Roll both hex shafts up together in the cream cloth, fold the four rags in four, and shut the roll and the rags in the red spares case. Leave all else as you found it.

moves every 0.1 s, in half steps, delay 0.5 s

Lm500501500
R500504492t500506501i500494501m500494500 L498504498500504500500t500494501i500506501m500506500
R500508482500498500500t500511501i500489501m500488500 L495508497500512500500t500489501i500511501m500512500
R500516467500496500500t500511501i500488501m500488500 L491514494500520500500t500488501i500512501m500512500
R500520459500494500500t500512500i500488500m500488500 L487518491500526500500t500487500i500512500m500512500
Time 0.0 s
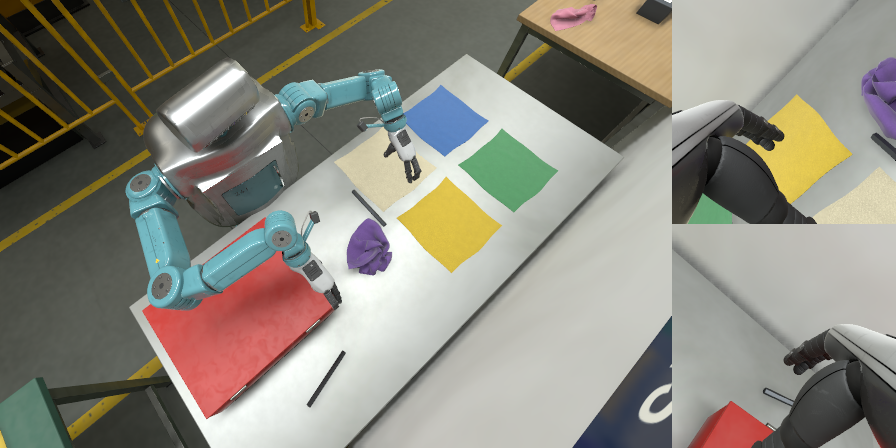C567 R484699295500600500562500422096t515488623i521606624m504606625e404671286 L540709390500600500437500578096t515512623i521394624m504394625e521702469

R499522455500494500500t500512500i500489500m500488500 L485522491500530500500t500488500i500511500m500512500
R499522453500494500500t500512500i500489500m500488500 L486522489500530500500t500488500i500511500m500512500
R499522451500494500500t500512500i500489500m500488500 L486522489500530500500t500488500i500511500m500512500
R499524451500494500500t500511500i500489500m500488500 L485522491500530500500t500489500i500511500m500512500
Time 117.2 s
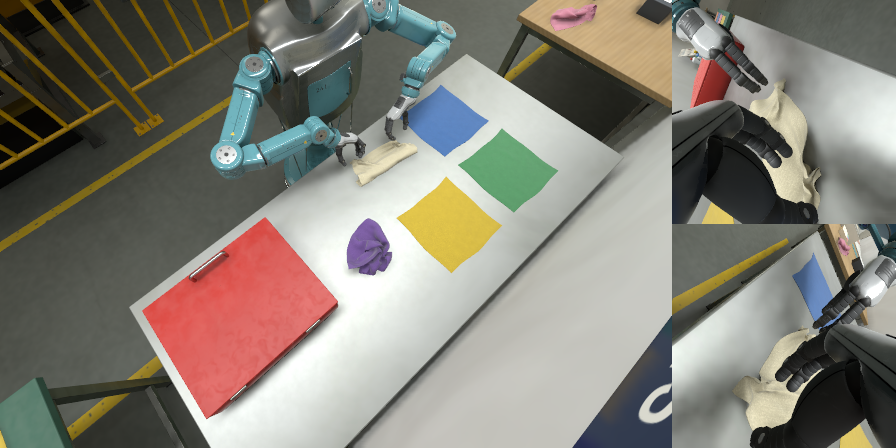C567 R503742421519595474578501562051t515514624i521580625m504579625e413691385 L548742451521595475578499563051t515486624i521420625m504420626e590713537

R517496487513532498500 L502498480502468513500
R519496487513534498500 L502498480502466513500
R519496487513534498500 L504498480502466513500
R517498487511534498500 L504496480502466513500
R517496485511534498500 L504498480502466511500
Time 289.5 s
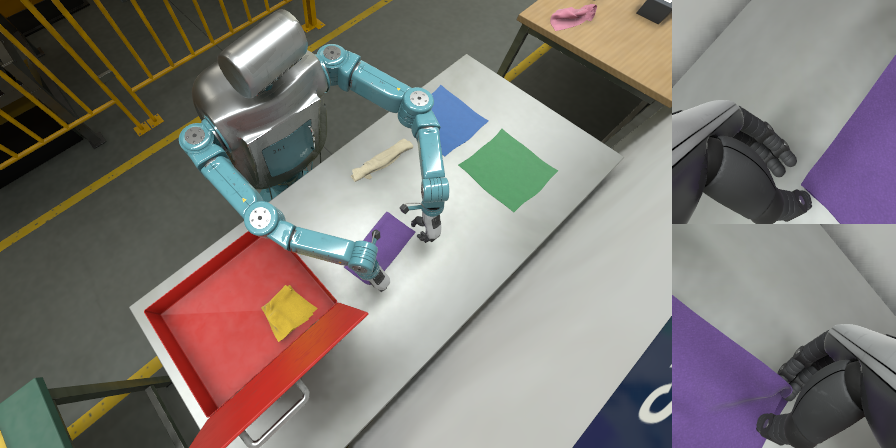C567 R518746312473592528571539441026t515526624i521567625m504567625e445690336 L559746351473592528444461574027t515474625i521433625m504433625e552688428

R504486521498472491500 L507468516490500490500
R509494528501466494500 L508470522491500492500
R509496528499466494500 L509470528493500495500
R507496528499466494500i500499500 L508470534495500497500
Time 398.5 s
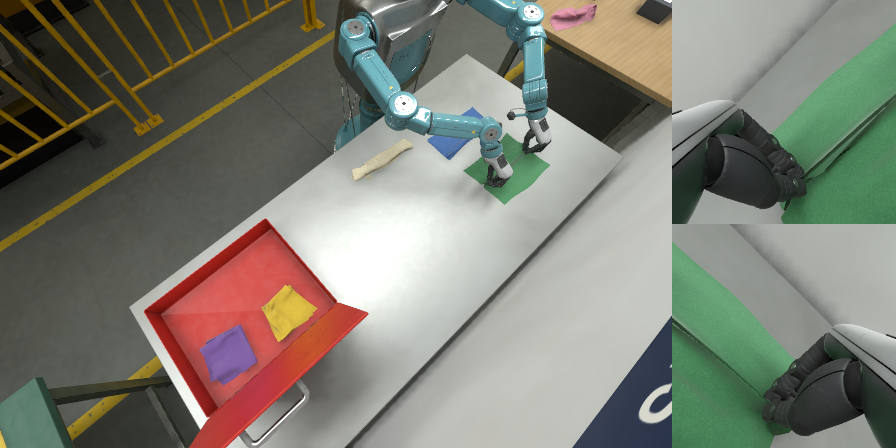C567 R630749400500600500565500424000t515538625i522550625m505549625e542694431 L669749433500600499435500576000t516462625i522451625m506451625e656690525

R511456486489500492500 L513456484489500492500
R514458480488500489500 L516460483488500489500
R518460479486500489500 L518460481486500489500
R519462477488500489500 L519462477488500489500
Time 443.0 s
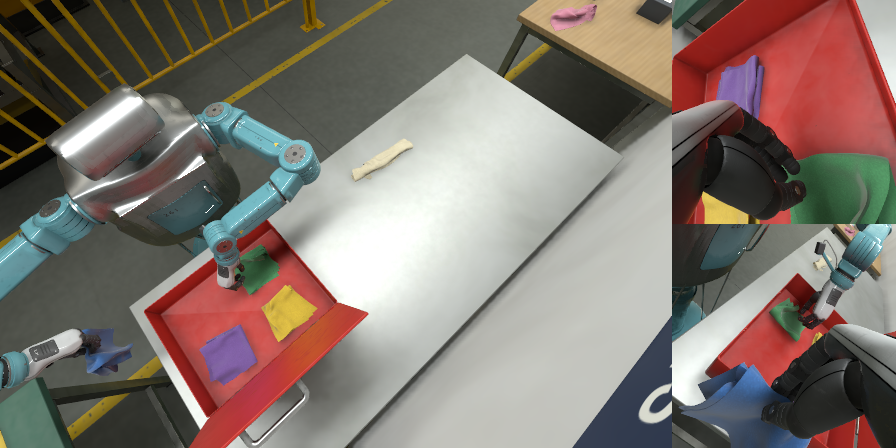C567 R344694255492599493575510565000t515536625i522549625m507551625e275673269 L417735311515595527526470592007t516464623i521443624m504441625e470670369

L522502511490468500500
L522502512490466500500
L522500512489466502500e509500518
L522500511489468502500
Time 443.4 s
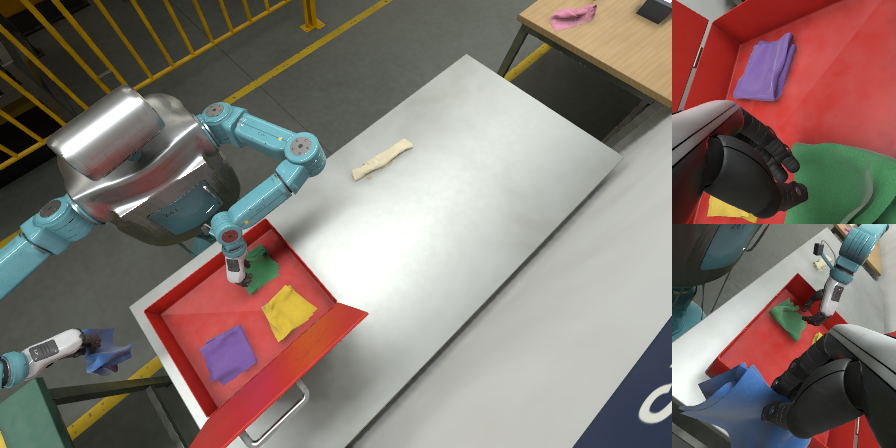C567 R344694255492599493575510565000t515536625i522549625m507551625e275673269 L421735313507597522503478597012t515467625i521440625m504440626e473670375

L522502511490468500500
L522502512492468500500
L516502509494474501500
L511504506496484501500
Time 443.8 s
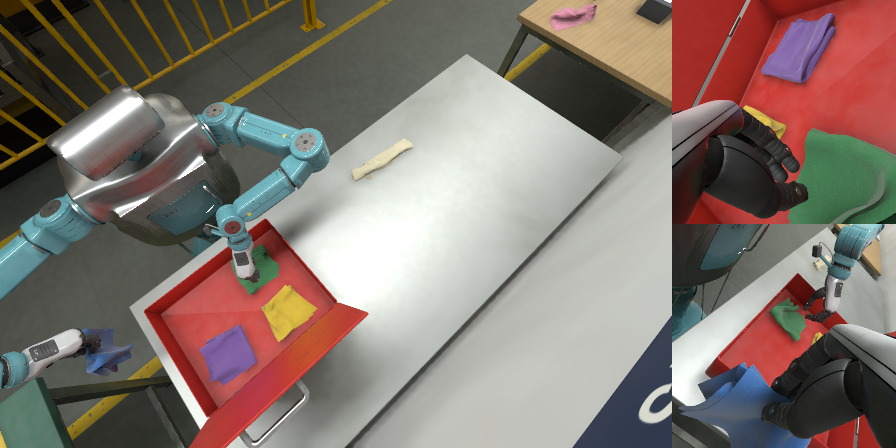C567 R344694255492599493575510565000t515536625i522549625m507551625e275673269 L426735315502599516480485597012t515467625i521440625m504440626e476671379

L505520503498492502500
L502538500
L500544500
L498540502e497520493
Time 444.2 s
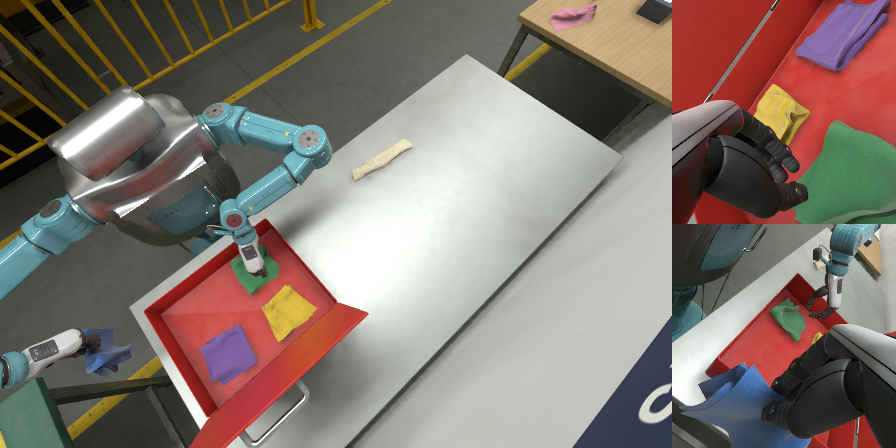C567 R343694255492599493575510565000t515536625i522549625m507551625e275673269 L431736318498600508457491590012t515467625i521440625m504440626e477672382

L497536504e495516493
L497532505
L496526507
L496520507
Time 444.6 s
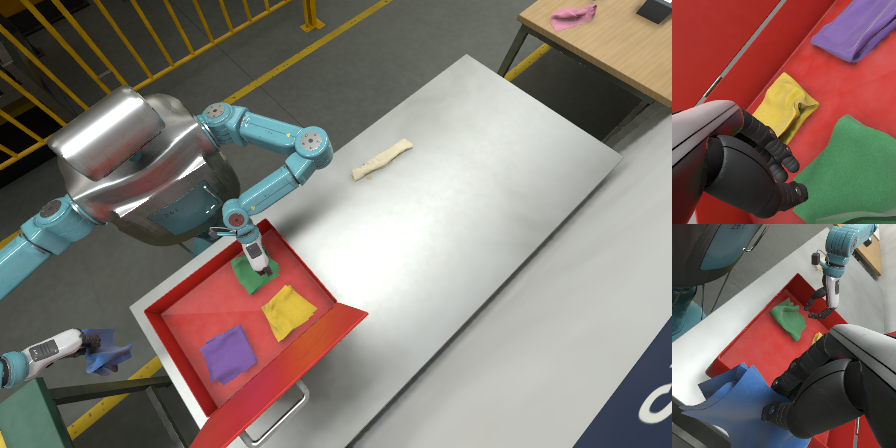C567 R344694255492599493575510565000t515536625i522549625m507551625e275673269 L432740318496600506450493586012t515467625i521440625m504440626e478676383

L497514505
L497510505
L497506504
hold
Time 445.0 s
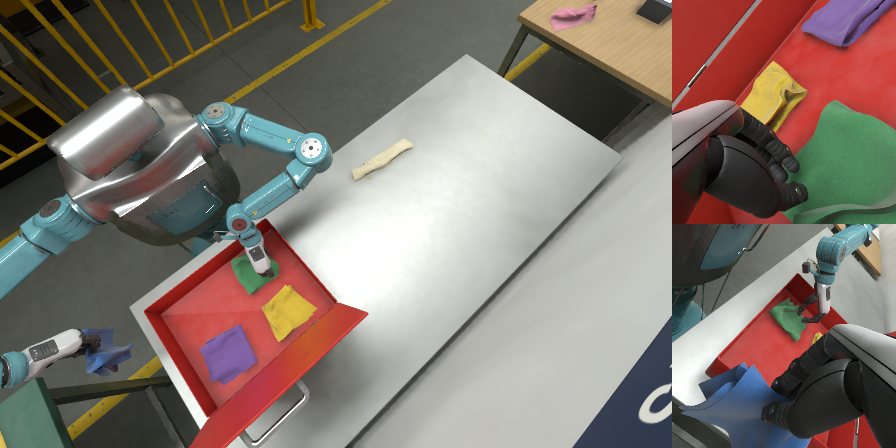C567 R343694255492599493575510565000t515536625i522549625m507551625e275673269 L432748319496600506450493587012t515467625i521440625m504440626e477680382

hold
hold
hold
Li500499500m500499500
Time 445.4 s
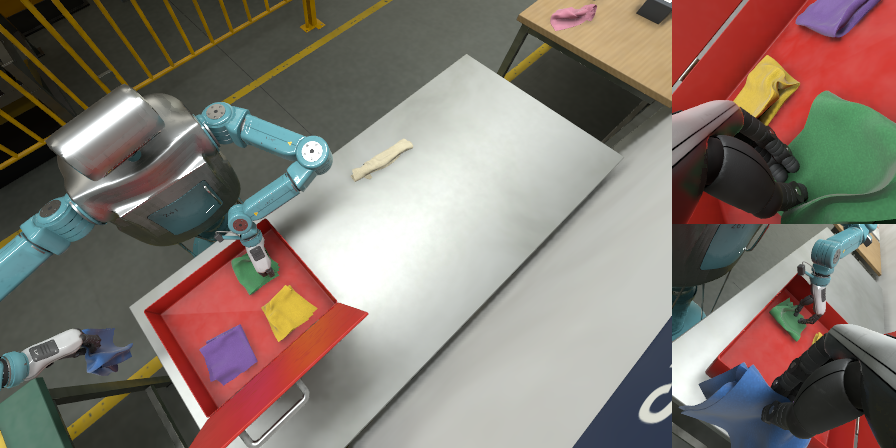C567 R344694255492599493575510565000t515536625i522549625m507551625e275673269 L431751320496600506451493587012t515467625i521440625m504440626e477682382

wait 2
Lt499507500i501500500
Lt497518500
Lt496527501
Lt495527500
Lt496521499
Lt497517497
Lt498515497
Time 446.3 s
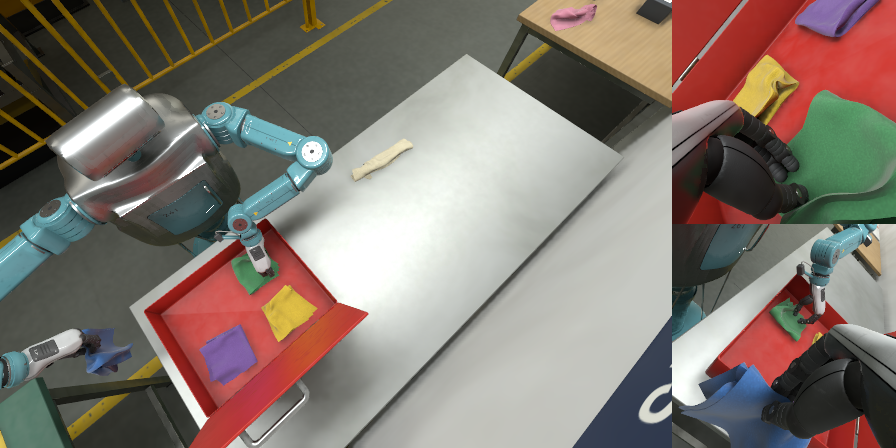C567 R343694255492599493575510565000t515536625i522549625m507551625e275673269 L431751320496600506451493587016t515470625i521440625m504439625e477682382

Lt498513496
Lt499511496
Lt499507497
hold
